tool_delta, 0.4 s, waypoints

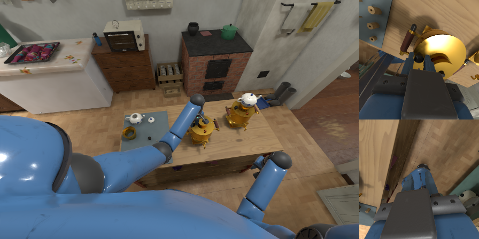R 441 777 181, 5 100 6, 70 1 -72, 32. L 93 726 460, 0 100 0, 89 0 46, 29. Base. Head 14 56. Camera 947, 0 83 56, 100 0 0

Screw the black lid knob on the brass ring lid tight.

R499500500 L500500499500500496471 B500500500
